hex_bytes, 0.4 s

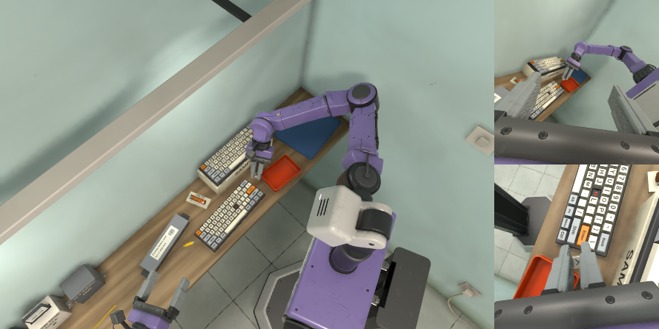R 1 1285 597, -14 84 -53, -97 0 26, 15. L -227 991 166, 34 14 93, 88 -41 -26, 94. Base. Camera 1376, -2 89 45, 100 3 0

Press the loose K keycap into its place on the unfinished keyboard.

92C8AF900A1181E4DEDC9800800800800800800000800800800
